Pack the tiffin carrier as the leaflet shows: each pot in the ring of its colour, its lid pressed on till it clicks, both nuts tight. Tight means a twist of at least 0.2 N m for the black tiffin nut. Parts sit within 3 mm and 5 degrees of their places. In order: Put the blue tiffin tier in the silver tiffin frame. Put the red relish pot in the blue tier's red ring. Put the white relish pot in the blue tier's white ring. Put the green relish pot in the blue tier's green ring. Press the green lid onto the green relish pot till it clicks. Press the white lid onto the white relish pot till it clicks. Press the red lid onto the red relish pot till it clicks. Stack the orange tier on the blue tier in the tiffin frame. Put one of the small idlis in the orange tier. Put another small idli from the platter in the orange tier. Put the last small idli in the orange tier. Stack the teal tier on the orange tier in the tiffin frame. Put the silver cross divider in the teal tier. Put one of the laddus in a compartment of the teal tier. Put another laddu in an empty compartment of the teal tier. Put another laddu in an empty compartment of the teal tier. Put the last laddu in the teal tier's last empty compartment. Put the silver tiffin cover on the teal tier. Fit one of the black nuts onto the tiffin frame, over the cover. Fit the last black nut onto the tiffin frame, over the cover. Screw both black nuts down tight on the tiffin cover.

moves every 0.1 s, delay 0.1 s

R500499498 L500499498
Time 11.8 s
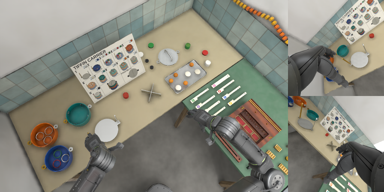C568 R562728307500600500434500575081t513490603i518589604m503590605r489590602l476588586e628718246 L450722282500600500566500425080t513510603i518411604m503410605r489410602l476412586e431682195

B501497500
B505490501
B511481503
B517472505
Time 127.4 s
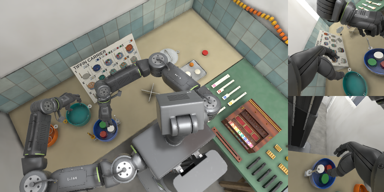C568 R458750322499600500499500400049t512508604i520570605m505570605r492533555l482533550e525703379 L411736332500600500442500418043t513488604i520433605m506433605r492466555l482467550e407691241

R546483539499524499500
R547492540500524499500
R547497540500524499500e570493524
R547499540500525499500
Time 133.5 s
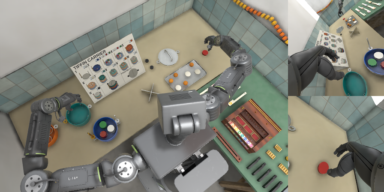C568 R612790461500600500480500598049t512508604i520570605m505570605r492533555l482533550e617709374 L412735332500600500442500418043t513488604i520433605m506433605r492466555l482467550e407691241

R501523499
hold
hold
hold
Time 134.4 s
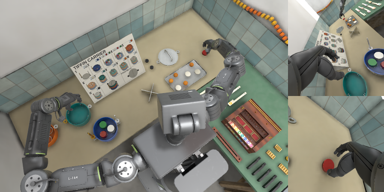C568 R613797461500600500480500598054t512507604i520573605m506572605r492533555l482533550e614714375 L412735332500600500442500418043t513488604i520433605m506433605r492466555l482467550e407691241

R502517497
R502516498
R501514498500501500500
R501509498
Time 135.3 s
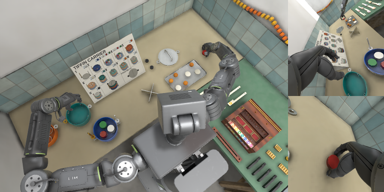C568 R613804460500600500481500598056t512505604i520574605m506573605r492533555l482533550e611720376 L412735332500600500442500418043t513488604i520433605m506433605r492466555l482467550e407691241

Rt500506500i500494500m500495500
hold
Ri500494500m500495500
Rt500505500i500495500m500495500
Ri500495500m500495500
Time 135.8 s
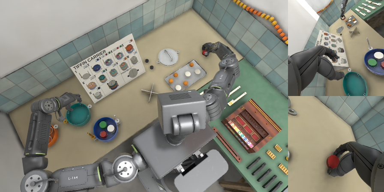C568 R613804460500600500481500598044t512511604i520567605m505568605r492533555l482533550e611720376 L412735332500600500442500418043t513488604i520433605m506433605r492466555l482467550e407691241

Rt500504500i500495500m500496500
Rt501500500i500500501m500500501
Rt501512498i499496499m500496499r500500499
Rt502523495i499490498m499491497r500500498l501500498
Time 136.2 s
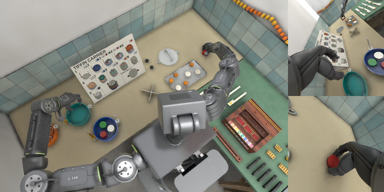C568 R613804460500600500481500598041t513512605i520565606m505565605r492533555l482533550e611720376 L412735332500600500442500418043t513488604i520433605m506433605r492466555l482467550e407691241

Rt502530491i499485496m499486495r500500497
R500496499t502528492l501500498
R500490499t502529492i498483497m500485496r500500498l501500498
R497483497500499500500r500500498
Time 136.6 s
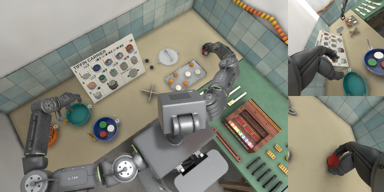C568 R613804460500600500481500598036t513515604i521564605m504564605r492533552l483533547e611719376 L412735332500600500442500418043t513488604i520433605m506433605r492466555l482467550e407691241

R492476494500497500500t502530491i498484497r500500498l500500498
R481475488500493500500
R467477479500489500500i498485496r500500498l500500498
R454479472500485500500
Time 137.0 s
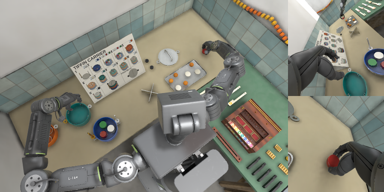C568 R610797458500600500477500597036t512514604i520563606m505563605r492533550l482533545e617710374 L412735332500600500442500418043t513488604i520433605m506433605r492466555l482467550e407691241

R445479467500482501500
R439479465500480501500
R437479464500480501500r500501499l500501499
R436479463500480500500
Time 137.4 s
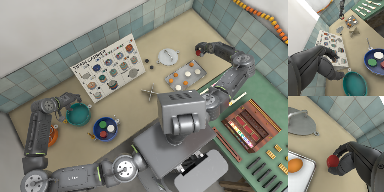C568 R593791448500600500458500591036t512514604i520563605m505563605r492533549l482533544e623704369 L412735332500600500442500418043t513488604i520433605m506433605r492466555l482467550e407691242

R437479463499480500500
R437479463499479500500
R437479463499479501500r499501499l500501500
R437479463500479501500
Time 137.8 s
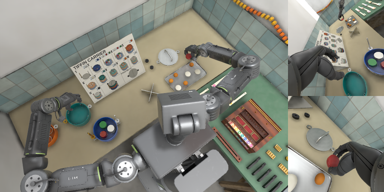C568 R572784437501600500439500579036t512514604i520563605m505563605r492534548l482534543e625702368 L412735332500600500442500418043t513488604i520433605m506433605r492466555l482467550e407691242

R437479464500479501500
R437479464499479501500
R437479464499479500500e486501515
R437480464499479500500e483501517
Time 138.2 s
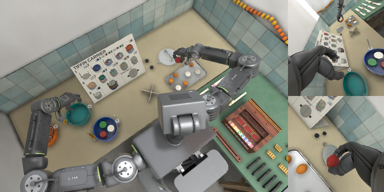C568 R552778425500600500422500563036t512514604i520563605m505563605r491535547l482535543e623702370 L412735332500600500442500418043t513488604i520433605m506433605r492466555l482467550e407691242

R437480464500480500500e479500520
R438480464500480500500
R439479464500480500500
R439479464500479501500
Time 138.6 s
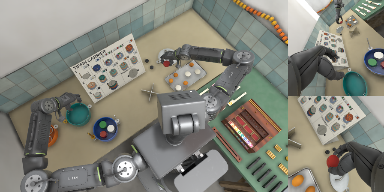C568 R532771414501600500410501544036t512514604i520563605m505563605r491535547l482535543e615702377 L411736332500600500442500418043t513488604i520433605m506433605r492466555l482467550e407691242

R439480464500479501500
R439480464499480501500
R439480464499480500500e453498525
R439480464500480500500e449495524
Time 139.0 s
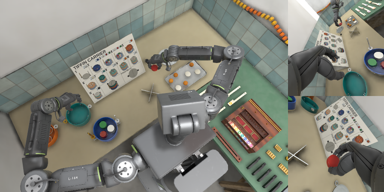C568 R511765403500600500402500522036t512514604i520563605m505563605r491535547l482535543e603703385 L411735332500600500442500418043t513488604i520433605m506433605r492466555l482467550e407691241

R439480464500480500500
R439480464500480501500
R439479464500480501500
R440480464500480501500
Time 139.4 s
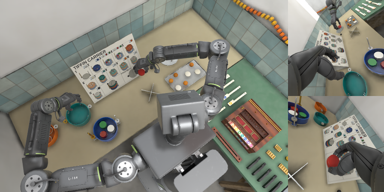C568 R491759391501600500400501499036t512514604i520563605m505563605r491535547l482535543e585701391 L411736332500600500442500418043t513488604i520433605m506433605r492466555l482467550e407691241

R440479464500480501500
R440481463500480500500e433496503
R440482461500482500500e434494499
R443488457500486501500e436496494 Le500498501
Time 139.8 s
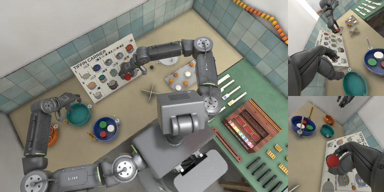C568 R471752380501600500403501476036t512514604i520563605m505563605r491535547l482535543e564700393 L411735332500600500442500418043t513488604i520433605m506433605r492466555l482467550e407691241

R448496452500491501500e442498491
R457506446500499501500
R467517442500506501500
R476525439500513501500
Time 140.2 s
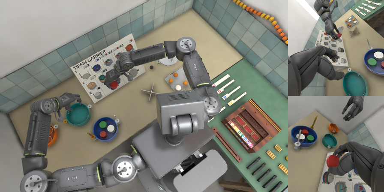C568 R454752364501600500405501468036t512514604i520563605m505563605r491535547l482535543e545699389 L411736332500600500442500418043t513488604i520433605m506433605r492466555l482467550e407691241

R481531438500517501500
R485534437500519501500
R486536437500520502500
R486536437500521502500
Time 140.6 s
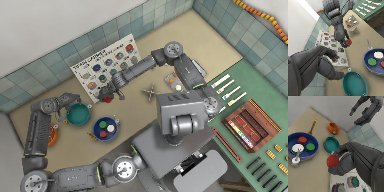C568 R447762344502600500401502485036t512514604i520563605m505563605r491535547l482535543e532704383 L411736332500600500442500418043t513488604i520433605m506433605r492466555l482467550e407691241

R487536437500521502500
R487536437500521502500e461548457
R487535437500521502500e468562448
R488534441500520501500e476567443
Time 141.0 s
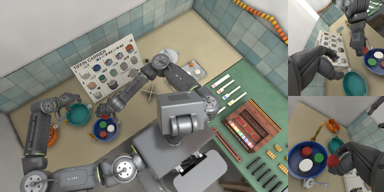C568 R442774324501600500400501508036t512514604i520563605m505563605r491535547l482535543e519719371 L411736332500600500442500418043t513488604i520433605m506433605r492466555l482467550e407691241

R490532449500518501500e485564442
R493529462500514501500e494554449
R497528476e503543462
R500523489e506531475
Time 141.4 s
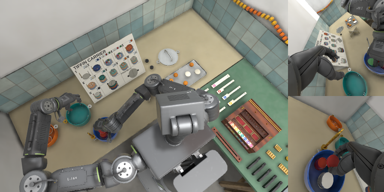C568 R438784308501600500403501526036t512514604i520563605m505563605r491535547l482535543e515738354 L411736332500600500442500418043t513488604i520433605m506433605r492466555l482467550e407691242

R501515496
R502507499500501501500
hold
hold
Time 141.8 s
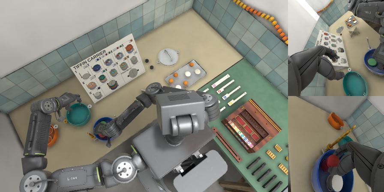C568 R438789306500600500404500528036t512514604i520563605m505563605r491535547l482535543e517742351 L411736332500600500442500418043t513488604i520433605m506433605r492466555l482467550e407691242

hold
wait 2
R502499501
R503500501
hold
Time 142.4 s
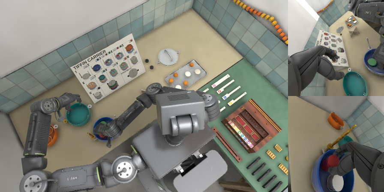C568 R438789306500600500404500529036t512514604i520563605m505563605r491535547l482535543e517742351 L411736332500600500442500418043t513488604i520433605m506433605r492466555l482467550e407691242

hold
hold
R501501500
R500504501500500501500e503507496
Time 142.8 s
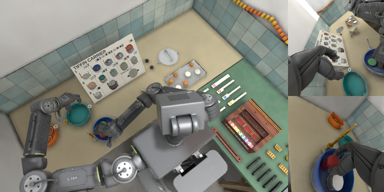C568 R438790306500600500404500529036t512514604i520563605m505563605r491535547l482535543e518743351 L411736332500600500442500418043t513488604i520433605m506433605r492466555l482467550e407691242

R500506501i497484496m501486496r500501499l500501499e505510494
R500507501501500502500e506512493
R501507500e505509494
R501507500
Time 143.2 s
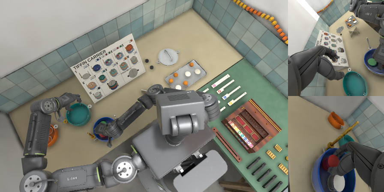C568 R438792306499600500404499529036t512514604i519563605m506563605r491536547l482536542e519746349 L411736332500600500442500418043t513488604i520433605m506433605r492466555l482467550e407691242

R501507500
R501507500
R501507500
R501506500e503507494
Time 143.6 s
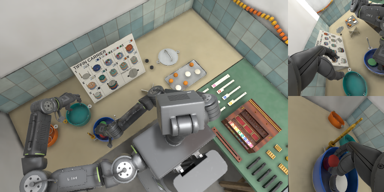C568 R438794306498600501404498529036t512514604i519563605m506563605r491536547l482536542e520747348 L411736332500600500442500418043t513488604i520433605m506433605r492466555l482467550e407691242

R501506500e505509493
R502508500e506510492
Re504507494
hold
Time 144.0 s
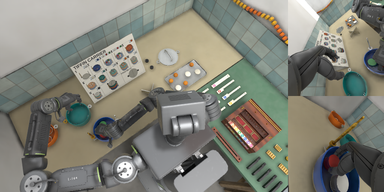C568 R438795306498600501404498528036t511514604i518563605m506563605r491536547l482536542e521749347 L411735332500600500442500418043t513488604i520433605m506433605r492466555l482467550e407691242

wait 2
Lt500501500i500499500
Lt500505501i500493501m499496500r500500503l500501501
Lt500513501i499487501m499489501r499499521l501502512
Lt500518499i498482499m498482500r497478542l499492532
